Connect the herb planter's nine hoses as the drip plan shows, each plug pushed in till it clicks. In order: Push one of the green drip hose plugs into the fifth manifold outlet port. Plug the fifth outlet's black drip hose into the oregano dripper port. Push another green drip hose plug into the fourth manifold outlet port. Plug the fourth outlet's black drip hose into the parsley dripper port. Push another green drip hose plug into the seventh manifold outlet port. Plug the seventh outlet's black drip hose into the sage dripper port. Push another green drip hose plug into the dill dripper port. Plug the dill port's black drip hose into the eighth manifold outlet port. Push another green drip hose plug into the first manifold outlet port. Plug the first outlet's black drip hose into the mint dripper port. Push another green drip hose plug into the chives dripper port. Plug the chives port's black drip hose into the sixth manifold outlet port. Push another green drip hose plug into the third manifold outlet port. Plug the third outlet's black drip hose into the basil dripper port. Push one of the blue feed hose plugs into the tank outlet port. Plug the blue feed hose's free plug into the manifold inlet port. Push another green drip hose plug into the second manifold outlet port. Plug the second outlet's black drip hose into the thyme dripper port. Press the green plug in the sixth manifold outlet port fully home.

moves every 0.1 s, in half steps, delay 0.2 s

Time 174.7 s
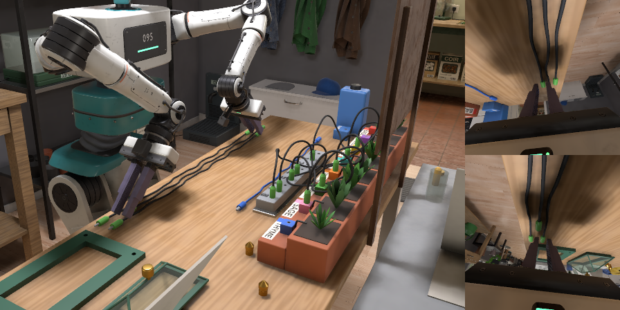C522 R441632476465571439587500450020e425538473 L525632621535571561413500550020e521539636

R498504496e489516491 L506504502
R498504493e492510494 L504502501
R495510493 L503506502
R495510493 L503508505
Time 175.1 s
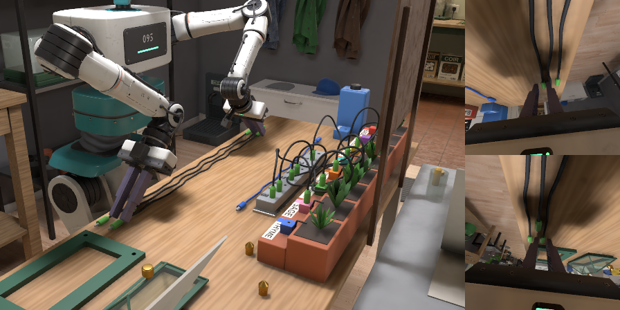C522 R440633474465571439587500450020e422541472 L527633622535571561413500550020e521540638

R497506495 L503506505
hold
hold
R500500500500500500480 L500500500500500500480
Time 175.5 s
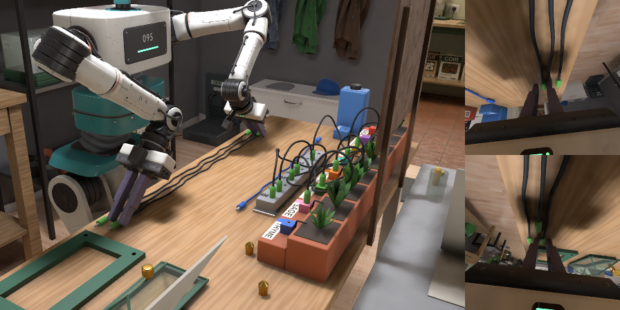C522 R439635473465571439587500450020e421542471 L527635623535571561413500550020e522540638

hold
hold
hold
hold
hold
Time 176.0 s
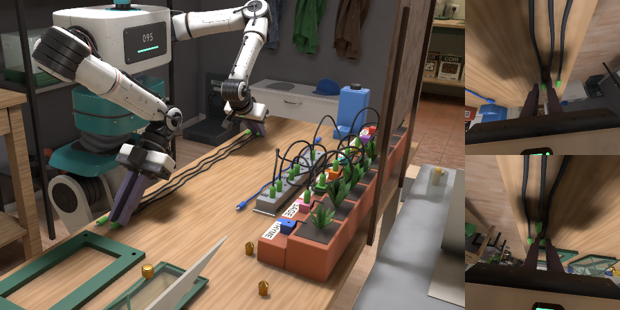C522 R439635473465571439587500450012e421542471 L527635623535571561413500550013e522540638

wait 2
R502492501501502498500 L501490498497498500500
R503480502502506494500 L501480498493496499500
R505462507503510487500 L500462500488492499500
R507446511504512482500 L500446500484490498500
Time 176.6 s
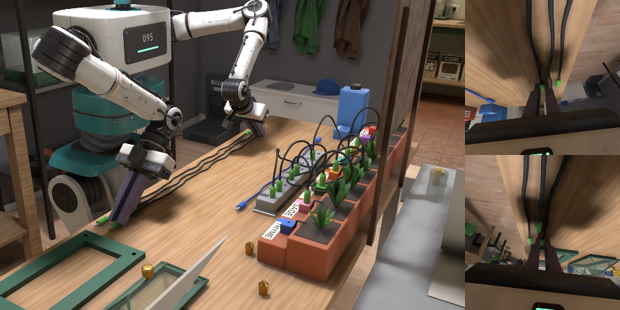C522 R439634473465571439586500450012e420542471 L527634623535571561413500549013e522540639

R513432513506516479500 L504432498478488498500e489448563
R517424514507518475500 L508424496476486499500e483448570
R528422517505520474500 L517424488474484500500e481458569
R541424519505520474500 L529426482474484497500e483470560
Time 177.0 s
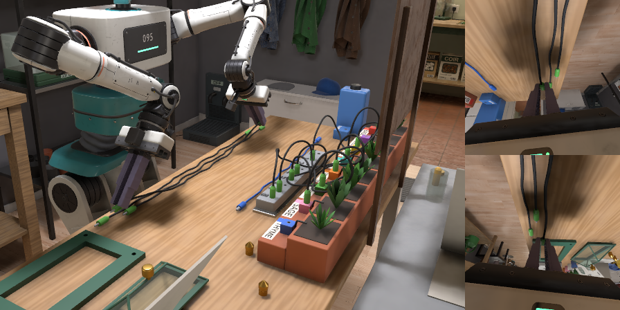C522 R441623475469578445581491442012e411537469 L528623623532578554410508543013e520531649

R559428519508520473500 L545430475474484497500e484476549
R568432520508520473500 L556432468473484499500e485480539
R574432523507520472500 L561430461471484498500
R577432522508520471500e519468518 L562430460471484495500
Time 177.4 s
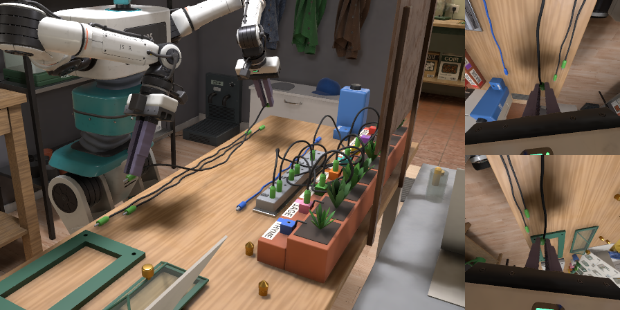C522 R450606479479586454568479430012e404530470 L534606619527587540406516529013e516524663

R577432522508520471500e518466519 L564432461472484496500
R578434523506520469500e521468519 L564432461472484496500
R579442526506520469500 L562440463471484495500
R578450533508520471500 L561450464471484495500
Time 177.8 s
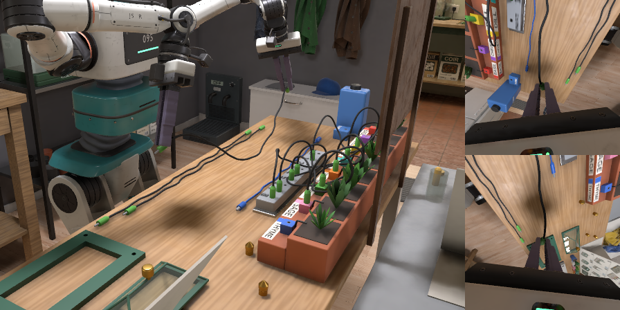C522 R469589485493592462548470417012e409521474 L550589609525595522403523510013e514521667

R579466542508520471500 L560468466471484498500
R578482549507520472500 L559482467471484498500
R579492555508520471500e541484525 L558492469471484495500e505510504
R580496560508520471500 L558494469471484495500e503512505
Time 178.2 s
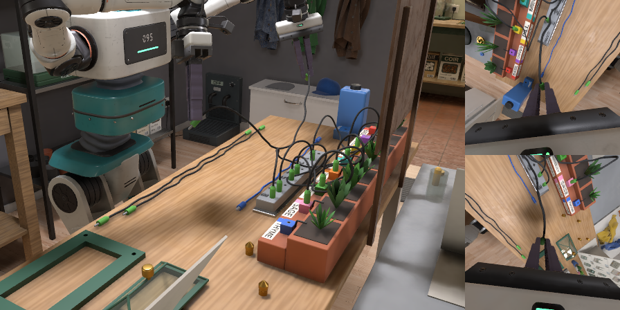C522 R484580492506594467529467410012e414518477 L561580603525597506403525495013e514521667

R579496562506520469500 L556496471470484496500e506514502
R580496560506520469500 L556498471470484496500e508518503
R578496559509520469500 L556498471471484495500
R577500558509520469500 L555498472472484496500
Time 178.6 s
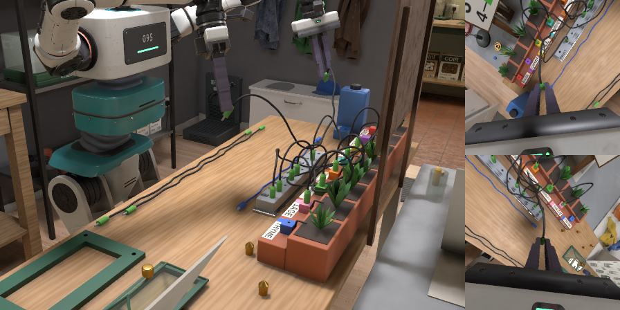C522 R503578507523592470505468405012e427514486 L576578595528595486406524475013e516525667

R570510547508518471500 L552504472471484498500
R564522535508518471500 L549514473470484496500
R552542515508520471500e521514506 L543528478470484496500
R540558498506520469500e514520496 L535542479470484496500
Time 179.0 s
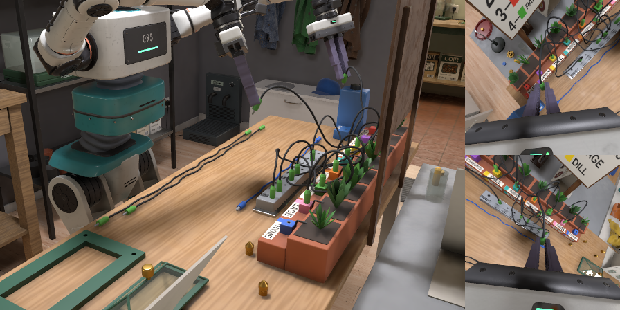C522 R518579518537588471486474404012e434515490 L586578590532590472410519461013e518529666

R530572488508520471500e511532486 L532550479471484495500
R526580483508520471500e514540486 L529554479472484496500
R526580480507518472500 L528558481471486498500
R525578481507518475500 L528558484474486497500e503534512
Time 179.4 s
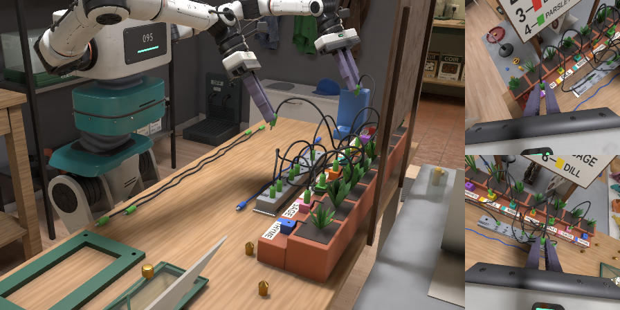C522 R527591519551580469466485407012e439519491 L595587585539581457416512447013e519537671

R522572482506514479500 L522556485478488498500
R518566484502510484500 L517552485486492499500
R516554487502506491500 L514548488493496499500
R512542491501502496500e513526503 L510540490
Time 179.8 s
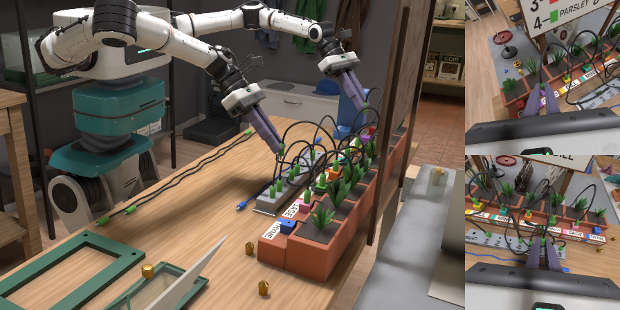C522 R533610514561571465452498412012e445533488 L601601581545571446423501436013e520547673

R507528495 L506528492498500499500
R504518498 L504516495
R501508498 L501508498
L500502500
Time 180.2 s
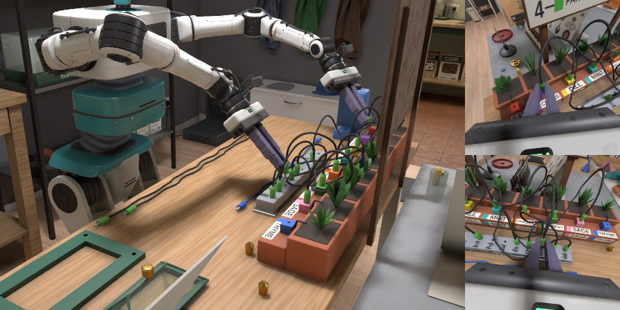C522 R535618513563569464450500413012e446537489 L603608579546569445424500435013e521550671

hold
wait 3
R500502500 L500500500
R501510498 L499508502502500501500
R503518500502500501500 L500516503
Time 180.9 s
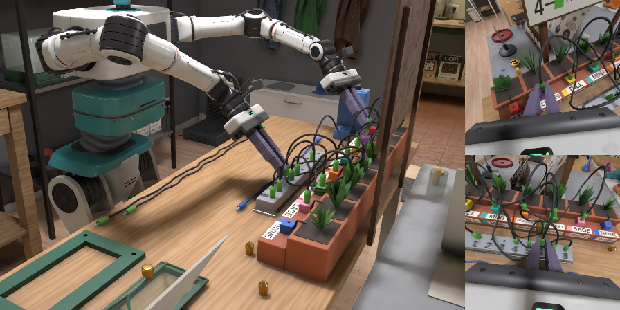C522 R536619512563569464451500413012e447538489 L603609579547569445424500435013e521550670

R502520501 L500518500
R500518500 L500518500
R500522500502500501500 L500522500502500501500
R500528500 L500528500503500502500
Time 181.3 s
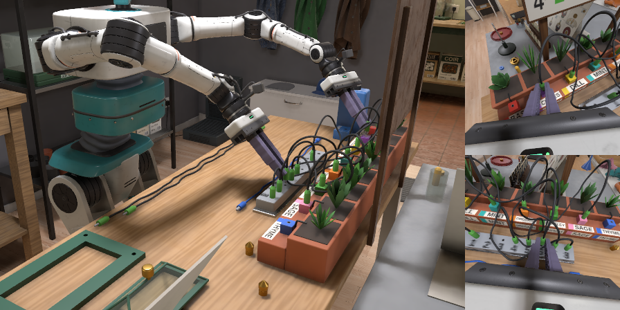C522 R536622512562570465450500413012e447540489 L603612579546570445424500435013e522551670

R500538500503500505500e509510507 L499538502505500504500
R500544500504500508500e511512509 L499546502506500505500
R499542502e506516502 L499542502
R499536502
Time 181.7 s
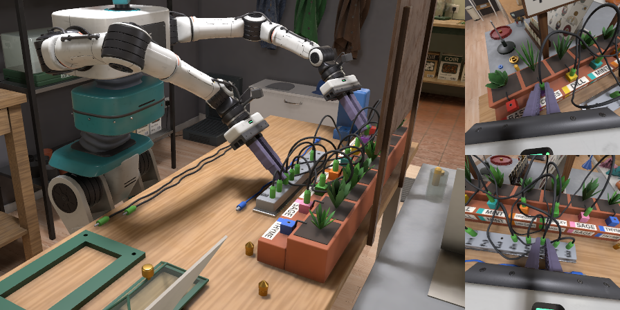C522 R536624512563569464450501413012e448541489 L603615579546570445424500435013e522553669

L499532502
hold
hold
R500518500502500504500 L499518502503500502500
R500504500502500501510 L500504500500500500510
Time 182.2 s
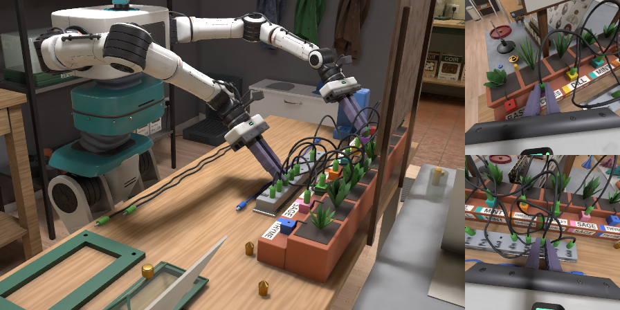C522 R536625512562569464450500413012e449542490 L603616579547570446424500435013e522554669

R500502500500500500508 L500502500500500500507
hold
hold
R500504497502500501500
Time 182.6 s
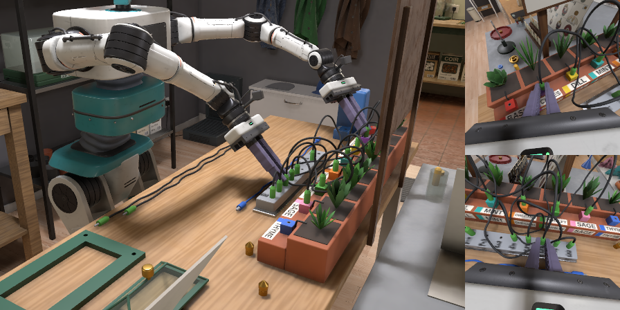C522 R536625512562569463450500413012e449542489 L603616579547569445424500435013e522554670

hold
L500498500
R494496501 L498492503e498490506
R488488506 L493484509e497482510
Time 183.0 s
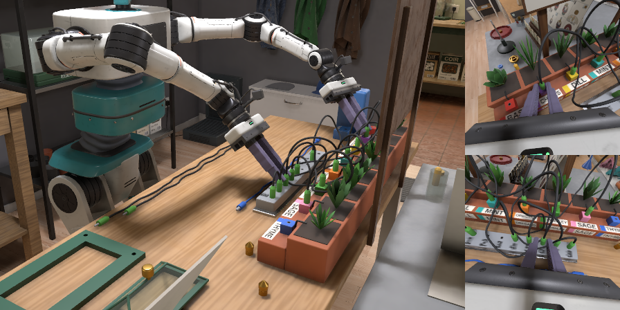C522 R536625513563569464450500413020e449542489 L603616579547569445424500435020e522553670

R479470511e490478497 L484470520
R468456518e485466496 L476456530
R462440526e482458496 L470440535
R456438527499500502500e480458497 L466440540503502502500
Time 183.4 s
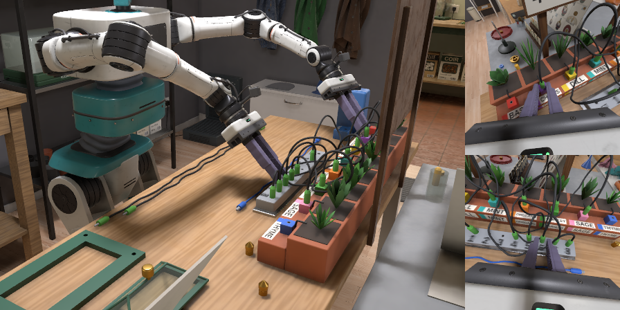C522 R532620514562569464450500413020e446537488 L601611582547569445424501435020e520548675

R461428523498496506500e474450497 L470436535506504502500
R468424521497492513500e472444503 L473436527512508501500
R479418517495488519500e471442508 L481436518519512502500
R487414513493482525500e471444511 L484434510526514503500
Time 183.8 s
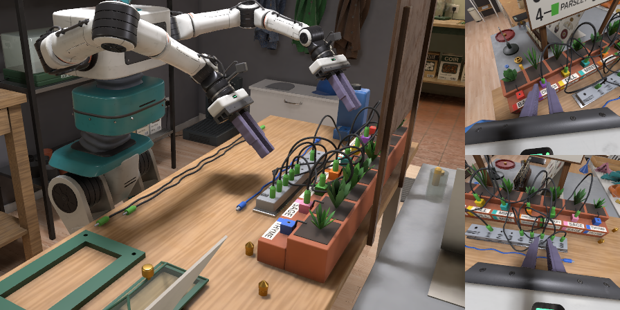C522 R524608519562570465452499413020e442530488 L595599589546571446423502436020e516543683

R493410509492480529500 L488436506530516504500
R491410508492480532500 L489438504530516504500
R482422506492478532500 L483446509530516504500
R470440499494478531500 L471460518530518504500
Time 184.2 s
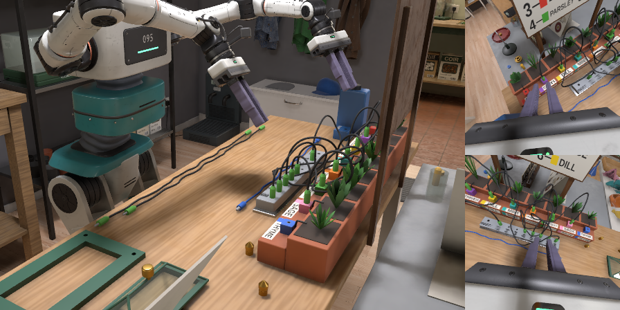C522 R521589522553578468464487408020e436518490 L591585592540580455417511445020e516536680

R451466487492478529500 L455478525530518504500
R438488479491478531500 L443494534532516502500
R426504475491478531500e469494481 L432508541532516502500
R419514470491478531500e465498477 L426514546530516504500
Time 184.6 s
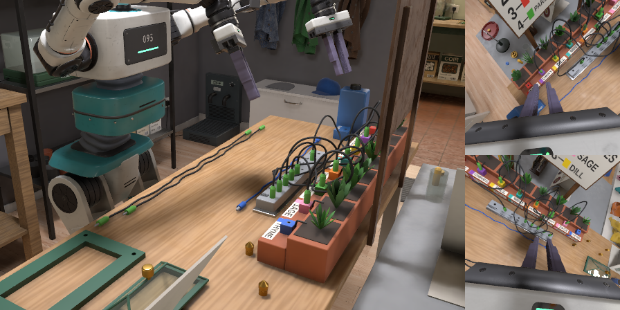C522 R514576522538588471484475404020e432513491 L584576596532590470410519460020e515529674

R416516467491480531500e466504476 L423516546530516504500
R416516467492480532500e467508477 L424516545530518504500
R416516467492480532500e466508478 L424516545530518504500
R416516467491480531500e468508480 L423518546530516504500
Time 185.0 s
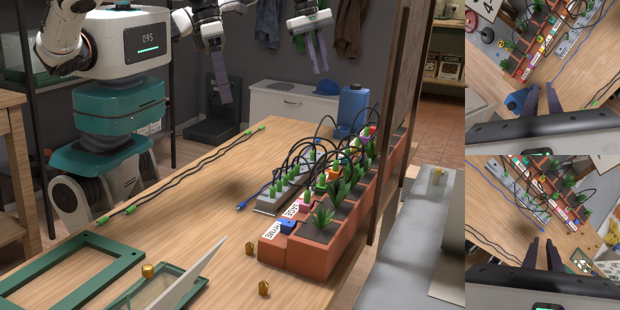C522 R497578515523593470507468406020e425513486 L568578605529595488406525477020e512525678

R416514467491478531500e469508481 L423516546532516505500
R416514467492478532500e471510482 L424516545532516505500
R418518468492480532500e475512483 L428520543532516505500
R425526472491480531500e483512486 L432526541530516504500
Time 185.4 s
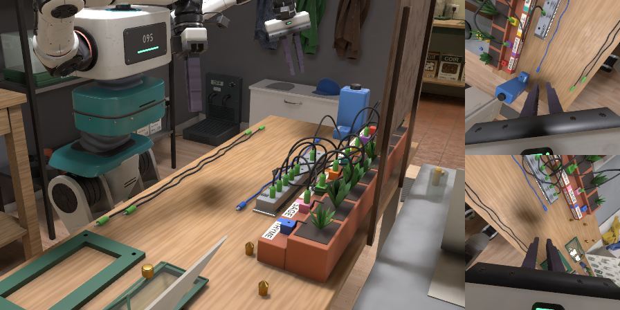C522 R478581508506594467531466411020e418515481 L552581615527596506404527496020e510523682

R437542476491480531500 L443542534530518504500
R451558482491480531500 L455560528532518505500
R466576488492478532500 L465578518531516506500e521506458
R473586492492478532500 L474588513529516505500e526510444
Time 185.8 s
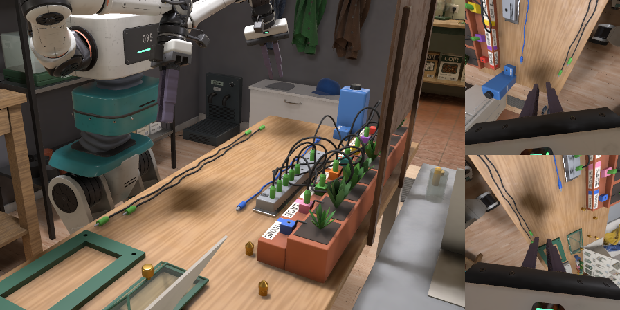C522 R462587502490591460552471420020e414518477 L537587624527593525404524515020e509522682

R477590494492478529500 L479592511530516504500
R478590495492480529500 L479592511530516504500
R478586495492480529500 L477588510529518502500
R481580495492478529500e564540522 L480580510529518502500
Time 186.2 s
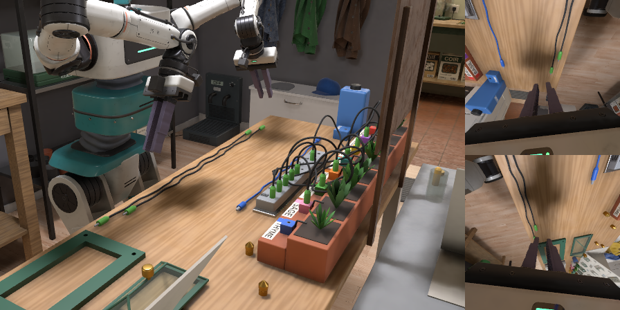C522 R455605499477584452570480432020e424525478 L531605627528586543406515531020e515524670

R482568496495480526500 L483568509526514503500
R484556498495484522500 L487556507520512503500
R488538499496488515500 L489538504513510503500e505522458
R494522501498492509500 L493522502509506502500
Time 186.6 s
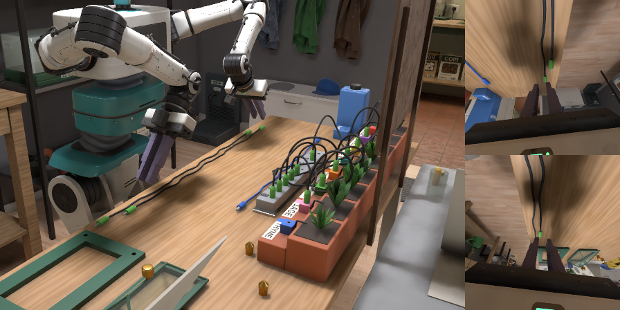C522 R451623498467575442583494444020e438534483 L526623630533575557411505545020e521533653

hold
R500502500 L500502500
hold
L500500500
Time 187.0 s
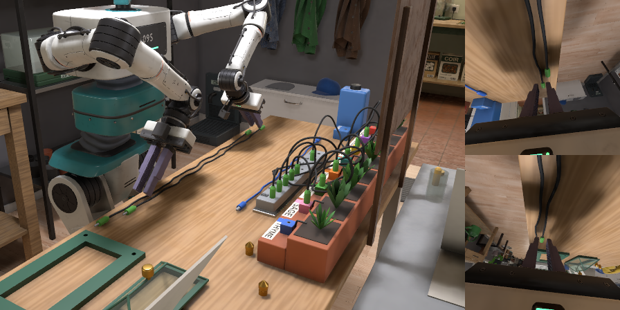C522 R449628498464571439587500450020e443539485 L525629630535571561413500550020e522537646

hold
hold
R493506487 L508504516
R485512473 L515508530501500498500
R484514469 L516512531
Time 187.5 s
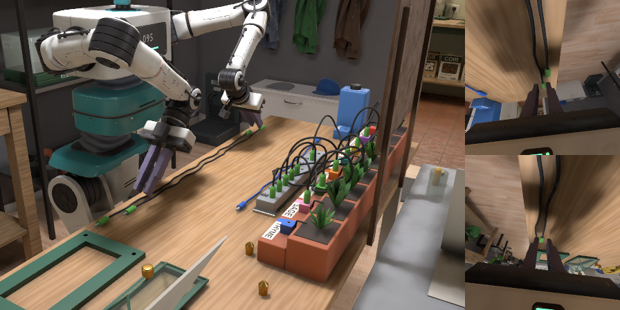C522 R449629498465571439587500450020e443539485 L525629631535571561413500550020e522537646

R485514470 L516514528
R489514476 L513514523
R494514482 L510514516
R499508489 L507510508
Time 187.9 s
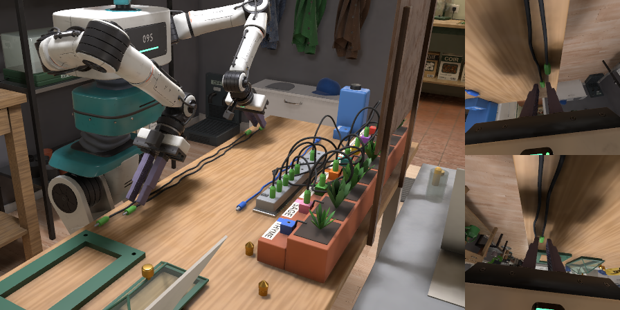C522 R446632491465571439586500450020e438540481 L529632637535570562413500549020e522538652

R501504496 L502504504
R501504496 L500504503
R498506496 L502506504
R498506496 L503506505
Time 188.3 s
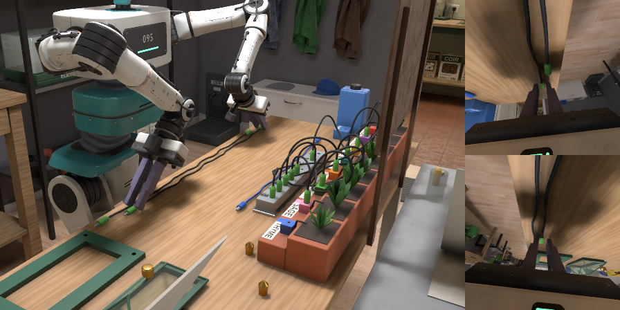C522 R445633489465571439586500450020e437541479 L530633639535571561413500550020e522539654

R498506496 L503506505
hold
hold
R498500499500500500480 L500500500500500500481
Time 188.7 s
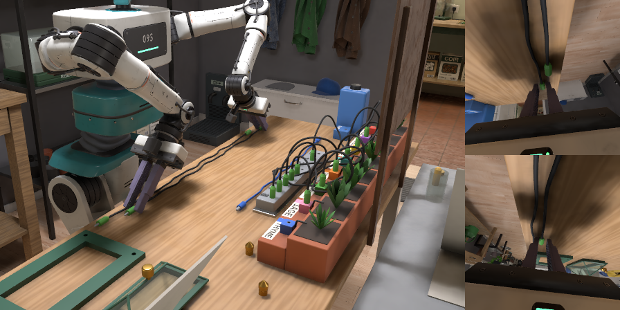C522 R445635488465571439586500450020e436542479 L530635640535570562413500549020e522540655

hold
R500500500
hold
hold
hold
